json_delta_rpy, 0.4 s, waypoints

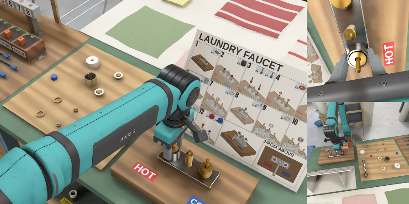R 540 -102 89, 0 0 -100, -99 13 0, 40. Camera 4 -327 873, 61 32 -72, 47 -88 0

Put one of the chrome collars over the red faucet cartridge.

{"arm": {"position": {"x": 0.8, "y": 0.7, "z": -3.2}, "rotation": {"roll": 0.0, "pitch": 0.2, "yaw": 0.0}, "grip": 0.45}}
